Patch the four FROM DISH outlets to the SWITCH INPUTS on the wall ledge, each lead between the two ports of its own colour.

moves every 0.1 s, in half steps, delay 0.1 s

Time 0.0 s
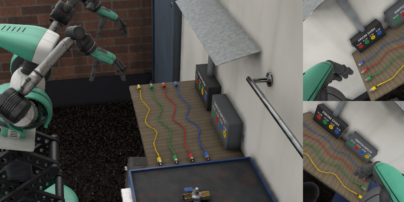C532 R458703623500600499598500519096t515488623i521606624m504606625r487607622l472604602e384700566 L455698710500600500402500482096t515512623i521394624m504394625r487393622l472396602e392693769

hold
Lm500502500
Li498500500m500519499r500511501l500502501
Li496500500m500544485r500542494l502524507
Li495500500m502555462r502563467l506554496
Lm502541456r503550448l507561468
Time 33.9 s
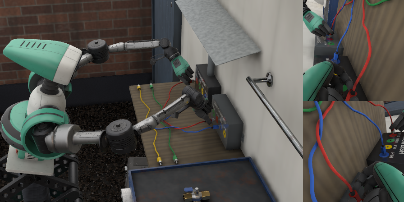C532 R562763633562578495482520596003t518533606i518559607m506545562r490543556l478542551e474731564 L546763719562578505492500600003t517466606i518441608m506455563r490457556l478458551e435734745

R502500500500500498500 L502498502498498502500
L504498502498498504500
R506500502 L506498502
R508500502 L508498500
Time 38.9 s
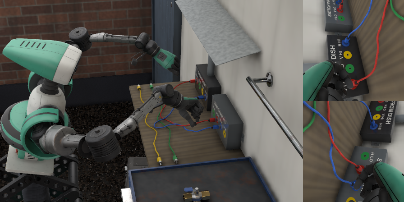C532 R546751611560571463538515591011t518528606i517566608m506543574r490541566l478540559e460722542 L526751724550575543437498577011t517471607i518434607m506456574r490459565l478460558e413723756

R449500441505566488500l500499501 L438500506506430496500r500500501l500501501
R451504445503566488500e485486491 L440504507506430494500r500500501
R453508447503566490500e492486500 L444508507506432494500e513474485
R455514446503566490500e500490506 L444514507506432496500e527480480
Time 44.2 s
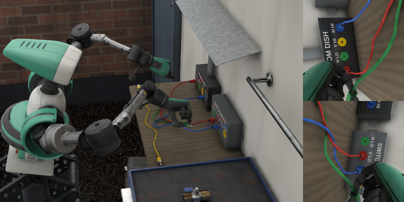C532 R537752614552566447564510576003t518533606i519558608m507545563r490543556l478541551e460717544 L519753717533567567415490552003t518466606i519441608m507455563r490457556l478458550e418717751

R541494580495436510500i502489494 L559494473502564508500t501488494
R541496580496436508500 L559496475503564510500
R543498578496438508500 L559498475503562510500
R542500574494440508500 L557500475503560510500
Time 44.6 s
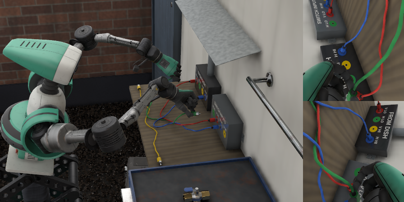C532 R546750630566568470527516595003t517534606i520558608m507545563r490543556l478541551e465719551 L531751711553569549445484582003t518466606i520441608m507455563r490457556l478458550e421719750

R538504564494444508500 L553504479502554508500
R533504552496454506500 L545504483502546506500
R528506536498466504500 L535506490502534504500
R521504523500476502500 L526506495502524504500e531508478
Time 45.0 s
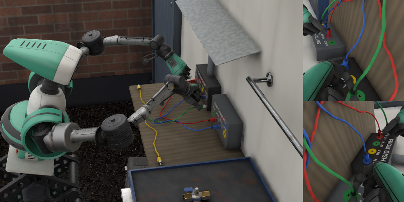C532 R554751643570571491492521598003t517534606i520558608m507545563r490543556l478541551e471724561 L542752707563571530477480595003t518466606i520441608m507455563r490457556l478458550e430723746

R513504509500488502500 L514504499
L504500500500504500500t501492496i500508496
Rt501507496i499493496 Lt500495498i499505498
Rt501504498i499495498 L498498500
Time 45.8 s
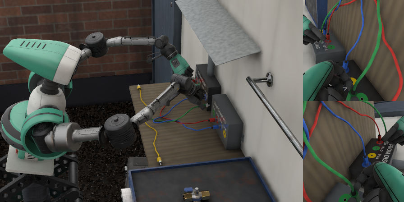C532 R556752645569572496485520597003t518533606i518559608m507545563r490543556l478541551e473726566 L545753706565572526484479597003t518467606i518441608m507455563r490457556l478458550e434724743

hold
hold
R500502500 L500502500
R502510500498496504500t500507496i501492496e500498506 L502510500500502504500t500492496i501508496r500500501l500500501
R504522502498494506500t500509495i501491495 L504522500500504506500t501490495i502510495
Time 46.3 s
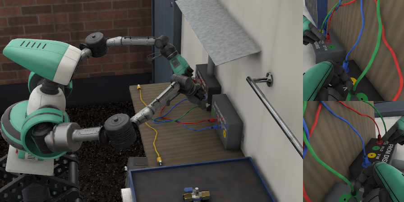C532 R556752645569572496485520597004t518533606i518559608m507545563r490543556l478541551e473726566 L545753706565572526484479597003t518467606i518441608m507455563r490457556l478458550e434724743

R506532504499494510500t500510495i502490495 L508534498498506508500
R508538506499494510500 L510538499498506508500r500500499
R508536504498494508500 L512536499498506508500
R508530502 L512528501
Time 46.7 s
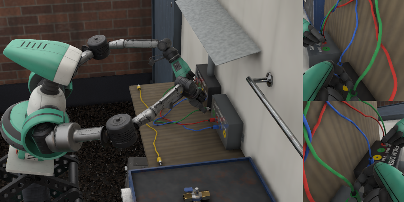C532 R557758646565576498480521596003t518534606i518558608m507545563r490543556l478541551e474728569 L546759706562575523489479597003t518466606i518441608m507455563r490457556l478458551e437727741

R508518502 L510518501
R508508504 L508508500
R504502502 L506502500
L502500500
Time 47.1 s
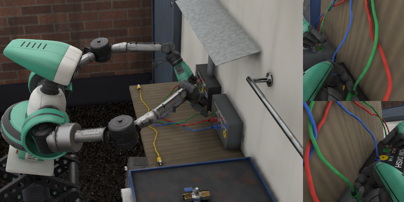C532 R559762646564577498478521595003t518534606i518558608m507545563r490543556l478541551e475731571 L548763706561576522491479597003t518466606i518441608m507455563r490457556l478458551e440730739

hold
hold
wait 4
R502500500500500502500 L502498500500500502500
R504500500500500504500 L504498502
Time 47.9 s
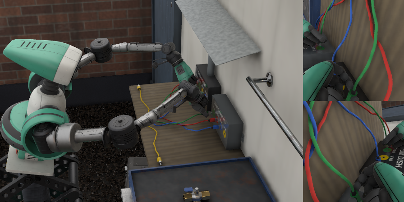C532 R559763646564577498478521595003t518534606i518558608m507545563r490543556l478541551e475731571 L549763706561576522491479597003t518466606i518441608m507455563r490457556l478458551e440730739

R508500502 L508498502500502502500
R508498502 L510500501
R508498502 L510498501e507494488
R510500501 L508500502
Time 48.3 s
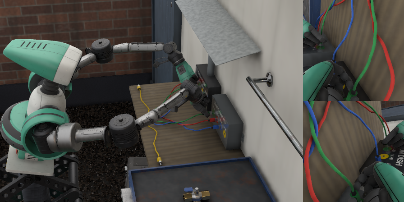C532 R561763647563578498477520595003t518534606i518558608m507545563r490543556l478541551e475732573 L550763706560577521492479598003t518466606i518441608m507455563r490457556l478458551e442730737

Rt500511495i502489494 Lt499489494i502511494
Rt500513494i502487493 L506502502t499486493i502513493
Rt501515492i503485491 Lt500484492i503515492
Rt501517491i504483490 Lt500482490i503516490
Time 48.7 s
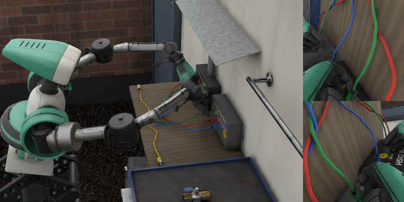C532 R561763647563578498477520595003t518534606i518558608m507545563r490543556l478541551e476732575 L551763706560577521492479597003t518466606i518441608m507455563r490457556l478458551e442729736

Rt501519489i504482488 Lt501481489i504518489
Rt501521488i504480487 L506500502500498500500t501479487i504520487
R508500500
R510500499 L510500501
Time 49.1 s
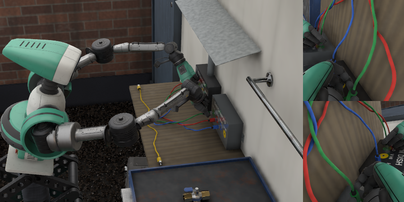C532 R561763647563578498477520595003t518534606i519558608m507545563r490543556l478541551e476732575 L551763706560577522492479597003t518466606i519441608m507455563r490457556l478458551e443729736

R512502499500496500500 L512500503
R516502499500494500500 L514500503500502500500
R518504499500494500500 L514502505500506500500
R518502501500494500500 L516502505500508500500
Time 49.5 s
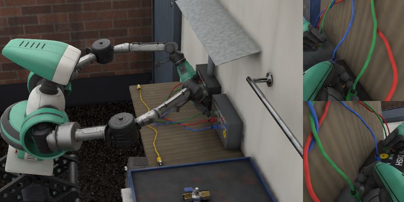C532 R562763647563578500475520595002t519535606i519558608m507545563r490543556l478541551e476732576 L552763707560577522492479597002t519465605i519441608m507455563r490457556l478458551e443729734

R520502499500492500500 L518502507498508498500
R522502499500492500500 L518502505
R524504499 L520504507500504500500t499481489i504521486
R524504501500498500500 L520504505
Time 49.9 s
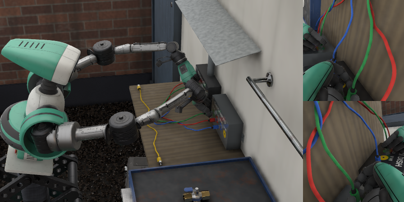C532 R563763647562578503470520593002t521535605i519559608m507545563r490543556l478541551e476733579 L552763707561577518497480598001t520465605i519441608m507455563r490457556l478458551e445731733

L518504505500502500500
hold
hold
R508502498500504498500 L508500504500494500500
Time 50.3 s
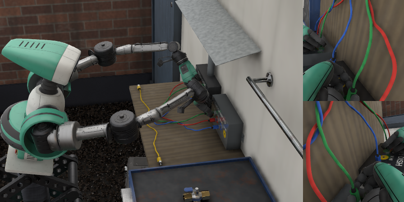C532 R564763647562578504469520593001t522536605i519559608m507545563r490543556l478541551e476733581 L553764707561577517499480598001t521464605i518441608m507455563r490457556l478458551e446731731

R502502496500508498500 L502500502500490500500
R498500496500508500500 L498500502
R496500496 L494498500500496500500
Rt500518489i504479485 Lt501481488
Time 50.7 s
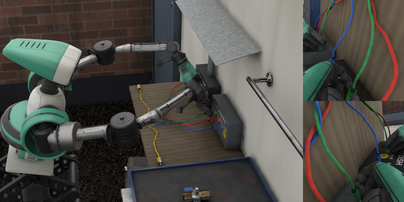C532 R564763647563578502472521594001t520536605i519559609m507545563r490543556l478541551e476733578 L553764707561577519495479598001t520465605i518441608m507455563r490457556l478458551e445730733

Lt501482490i504519487l500500499
Rt501516490i504481487 L498498500t501482489
Rt501518489i505479485 Lt501481489i504521486
Ri505479485 Ll501500500
Rt500510495i502488493 Lt501490495i502511494
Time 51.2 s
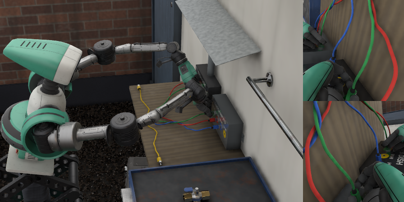C532 R564763647563578501472521594001t520536605i518559609m507545563r490543556l478541551e476733578 L553764707560577520494480598001t519464605i519441609m507455563r490457555l478458550e444730734

R498496498t500499500i500499500 L498498500t500500499i500501500l500500501
Ri500501500 L498496500t500501500i499499500l499500500
R500496498t500498500i500501500 L498496500t500502500i499499500
R500496498t500498500i500501499 L498496500t500502500i500499499
R498494498t500497500i500502499 L498494500t500503500i500498499
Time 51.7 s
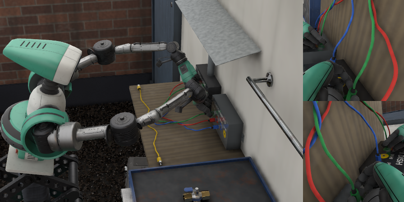C532 R564763647563578501473521594004t520534605i518562610m507545563r490543556l478541551e476733578 L553763707560577520494479598004t519466606i518439609m507455563r490457556l477458551e444730734

R496488496t499495501i499505499m500499504r500500503l500500502 L496490500t499505501i499495499m500501504r500502504l501500501
R492480494i500505498m500498507r500499504l500499503 L492480500i499495499m500501506l502502505
R481470485500504500500t498498501m500498507r500498507l501498506 L478470503500496500500i499496499m500500506r500502507l502503505
R466466468500510498500t499499500i500500499m500500506e486474439 L460464506500490498500t499501500i500500499m500500506r500501505l500501504
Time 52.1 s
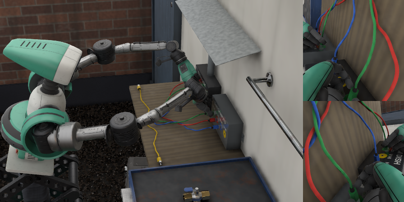C532 R563761646563578501473521594011t519529606i517567608m507544566r490542558l478541553e476732577 L552761707560577520494479598011t519471606i517434608m507456566r490459558l478459552e444729734

R451464447502524496500i500499500m500500505r500501504l500500503e475466405 L439462514500478496500m500500505r500501504l500500502e437468560
R438468431504538494500i500498500r500500502l500500502 L423466516500462492500i500502500m500501504r500500502l500500502e416464567
R430474424504550492500r500500502 L413472519499450490500r500500502e409464563
R430480424503554490500 L413480519497446490500r500500502l500500502e415470551
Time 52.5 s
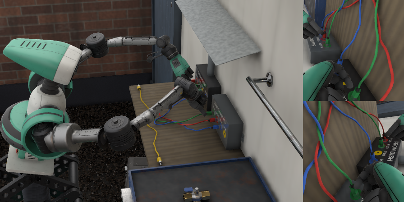C532 R555754637564576492488520597011t518528606i517567607m507543573r490541564l478540558e471726560 L542755710559576529479480596012t518472606i517434607m507456573r490460564l478460557e432724744

R432488426505558490500l501500501 L415488519497444490500m500500501
R436488428505558490500r500499501 L421488519497442490500l501500502
R434494428503558490500 L421494517499442490500
R436496428503558490500 L423496516499442490500
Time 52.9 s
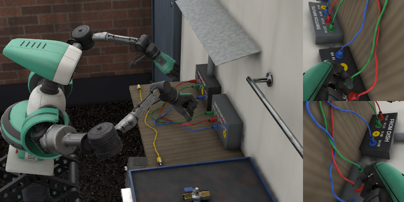C532 R541751621563572471526516595011t518528606i517566607m507543574r490541565l479539559e461720543 L524751715550572549444484581011t518472606i517434608m507457574r490460566l478461559e416719753

R438498429503560490500 L423500518497442490500e463492512
R440502431504560492500 L425502518497442490500
R442504431504560492500 L427502518499442490500
R442506431503560490500e483494485 L427506518499440490500e498506502
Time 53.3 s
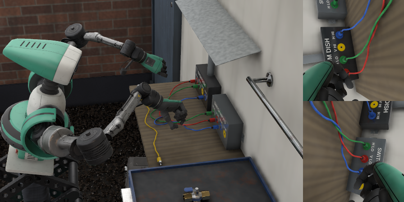C532 R528751606552569450562510578011t518528606i517566607m507543574r490540566l479539559e454720535 L508751719533570564416490554011t518472606i517434608m507457574r490460566l479461560e408718756

R442512433503560490500e488494493 L429512518499438490500
R444516437503560490500e492494494 L431520518499440490500
R451522443502558492500 L439522516500444492500
R459526450502552492500 L449526513500450494500
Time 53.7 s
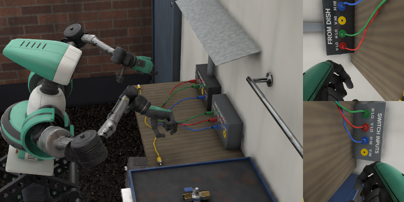C532 R516753592534569436588502548011t518528606i517566607m507543574r490540566l479539559e450720532 L493753723511569572401498517011t518472606i517434608m507457574r490460566l479461560e408719757

R468530464500540496500 L463532510500460496500
R481532477500526498500 L476534505502472498500
R489526491500514500500 L488526503502484500500
R496514496500508500500
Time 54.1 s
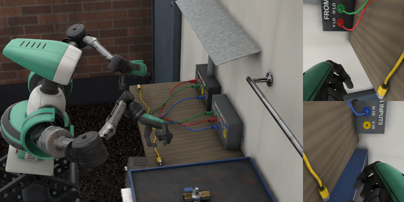C532 R509759584518569430598497522011t518528606i517566607m507543574r490540566l479539559e451721532 L485759725494569572401503489011t518472606i517434608m507457574r490460566l479461560e411718755

hold
hold
hold
hold
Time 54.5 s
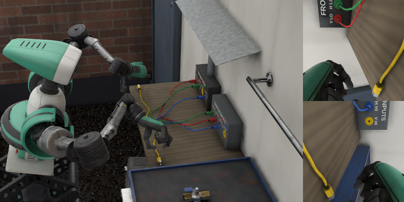C532 R508761583515569429598497518011t518528606i517566607m507543574r490540566l479539559e452721532 L484761725492568572401503486011t518472606i517434608m507457574r490460566l479461560e413718755

hold
hold
L500502498
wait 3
R498514500 L498512498
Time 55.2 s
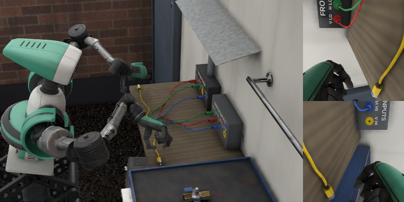C532 R508761583515569429598497518011t518528606i517566607m507543574r490540566l479539559e452721532 L484761725491568572401503486011t518472606i517434608m507457574r490460566l479461560e413718755

R496532500 L498528496
R496546498500502500500 L500544496
R498550498e508510506 L500548498
R500548498 L500546498498498498500
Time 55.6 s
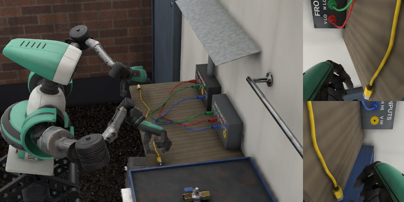C532 R508767583514569429598497517011t518528606i517566607m507543574r490540566l479539559e453723532 L484767725491568572401502486011t518472606i517434608m507457574r490460566l479461560e414720755

R500540500 L498540500
R498528500 L498528500500500500500
R498516500 L498516500
L500506500
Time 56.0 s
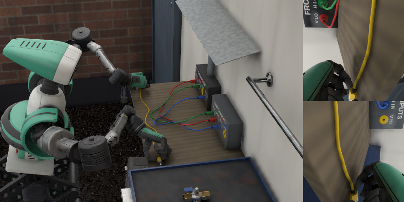C532 R508775583514569429598497517011t518528606i517566607m507543574r490540566l479539559e454725533 L484775725491569572401503485011t518472606i517434608m507457574r490460566l479461560e416723755

R500502500
Rt500500501 L500500500
hold
hold
Rt500505501i500496501 Lt500495500i500505500
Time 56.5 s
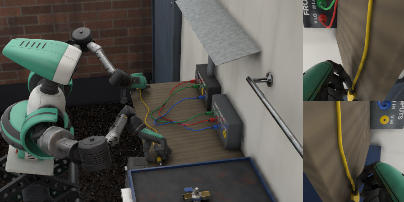C532 R508775583514569429598497517011t517528606i517566607m507543574r490540566l479539559e454725533 L484775725491569572401503486011t517472606i517434608m507457574r490460566l479461560e416723755

hold
Rt501504500i501495500 L500502500i500505500
R500502500i501494500 Li501505500e500496498
Rt501497499i500499499 Lt501500499i501503498m500500499l500500499
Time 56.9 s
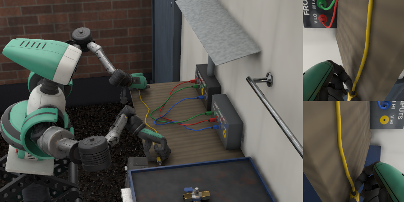C532 R508775583515569429598497517005t517532607i518562608m507543574r490540566l479539559e454725533 L484775725491569572401503486005t517468606i518438608m507457574r490460566l479461560e416723755

Rt501502498i501496498m500500499r500500499l500500499 Lt501496497i501507496m500500497r500500497l500500497
Rt501507496i501492495m500500497r500500497l500500497 Lt501491495i502510494
Rt502511496i502490495 Lm500500497r500500497l501500497
Rm500500497r500500497 Lt501490496i502511495m500500497r500500497l501499498
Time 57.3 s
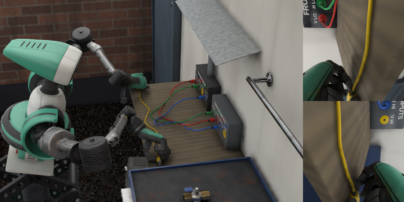C532 R508775583515569429598497517004t517533605i518560607m507543572r490540564l478540557e455726533 L484775725491569572401503485004t517467605i518440607m507457571r490460563l479461557e416722755

Rt502511496i502490496m500500497r500500497l501501498 Lm500500497r500500497l501499498
Rm500500497l501501498 Lm500500497r500500497l500500498
Ri502489495m500500497r500500497l501501498 Lm500500497r500500497l500500498
Rm500500497r500501497l500500498
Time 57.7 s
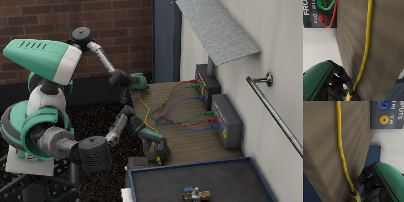C532 R508775584515569429598497517003t517533606i519560607m507543568r490540561l479540555e455726533 L484775724491569572401503485003t517466605i518440607m507457568r490460560l479460554e416722754

Lm500500497r500499498l500499498
R500500498t501511495m500500497r500501497l500500498 L500498500
R502488498 L502488500
R504472500 L506472498500502500500m500499498r499499499l500499499
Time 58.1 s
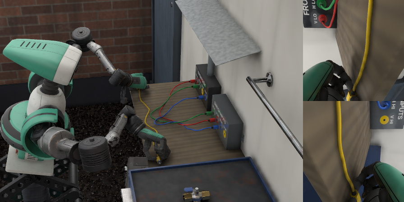C532 R508775583514569429598497517002t517534606i519559607m507543565r490541557l478541552e454726533 L484775724491569572401503486003t517467606i518440607m507457564r491459558l479459552e416722754

R512450505500492500500t501509496i501491496m500501499r500501499l500501499e490482499 L516450493500508500500t501494497i502508497
R523436511500480500500t501505498i500494498e481478491 L527436484500520502500t501497498i501505498m500499499r499499499l500499499
R541430518500462502500t500504498i500495498m500501499r500502499l500501499 L547432473500536504500t500497498m500499499r500499499
R555436523500448504500t501505498m500501499 L564436462500550506500t500496498
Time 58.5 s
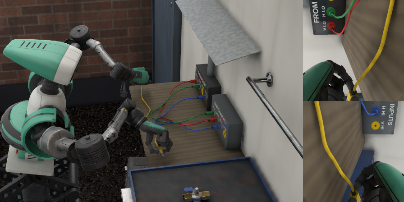C532 R511765585520569430597497526003t518533606i518559608m507544563r490542556l478542551e453723532 L488765722497569573400502494004t518467606i519440608m507456563r490459557l478458551e415720754

R566448528500440504500t500507497i501493497 L576450458502560506500t500495497i501507497r500498499e496488496
R570460530502438504500t500508496 L582460457502564506500t500493496i501508496
R570470530502438504500t501509495i502491496 L582470457500562506500t500492496i502509496
R570478530502436504500t501510495i502490495e487508487 L580476457500562506500t500491495i502510495
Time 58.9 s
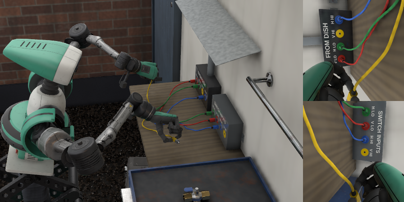C532 R525755591544570443579500561003t517533606i518559608m507545562r490543556l478542551e448723528 L504755714522568570406497534004t518467606i518440608m507455562r490457556l478458551e415717753

R570484530502436504500t501511494i502489494 L580482457500562506500t500490495i502511495
R570488530502436504500 L582486457500564506500
R572492530502436504500t501512494 L584492459500564506500t501488494i502512494
R574496530502434504500 L586496459500564506500
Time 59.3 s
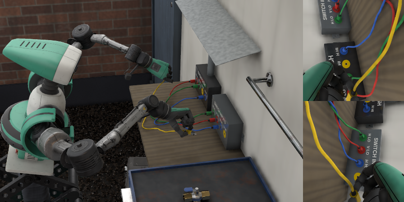C532 R539751597562571466547501588003t518533606i518559608m507545562r490543556l478542551e447725527 L521752705546569556428492569004t518467606i518441608m507455562r490457556l478458551e419718751

R574498530502434504500 L586500461500564506500
R572500530504436504500 L582500463500562506500e556516467
R564502526504444502500 L572504470500554506500
R553502521504454500500 L559504475500546504500
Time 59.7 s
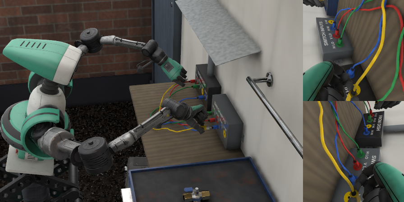C532 R554751604568573496506501600003t518534606i518559608m507545562r490543556l478542551e455727533 L538751696561571534463488592003t518467606i518441608m507455562r490457556l478458551e428720746

R539506516502466500500 L545510483500534502500
R529504512502476500500 L533506490500524500500
R514502507t500510495i502490495 L518504497
Rt499507497i501494497 L504500500500504500500t499492496i501508496
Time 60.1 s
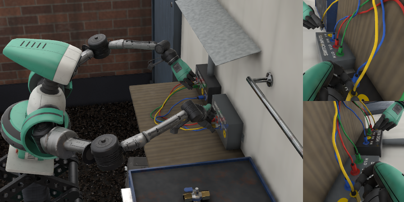C532 R562752607567573511484500599003t518534606i518559608m507545562r490543556l478542551e463731542 L547752693566572520484488598003t519467606i518441608m507455562r490457556l478458551e437725740

Rt500505498i501495498 Lt499495497i501505498
hold
hold
R502502500t500506497 L500502500
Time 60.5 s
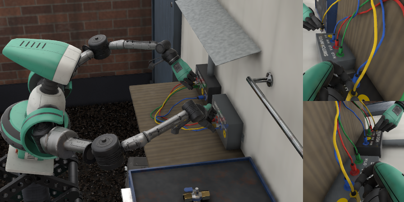C532 R562752607567573511484500599004t518533606i518559608m507545562r490543556l478542551e464731543 L547752693566572520484488598004t518467606i518441608m507455562r490457556l478458551e438726739

R502510500498496504500t500509496i502492496m500500501 L502510500498502504500t500492496i502508496m500500501
R504522500498494506500t500510495i502490495 L504520500499504510500t500491495i502510495
R506534500498492508500 L508532500499506512500t500490495
R510540499498494508500 L510540499499506512500
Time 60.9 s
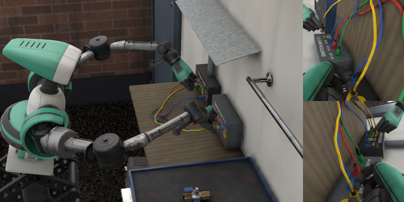C532 R563755607565575512481500598003t517534606i519559608m507545563r490543556l478542551e465732544 L547755693563575518486488598003t518467606i519441608m507455563r490457556l478458551e439727739

R510536499498494508500m500500499 L510538499499504510500
R508528502 L510528501
R508518502 L510516501500502502500
R508508502 L508510502
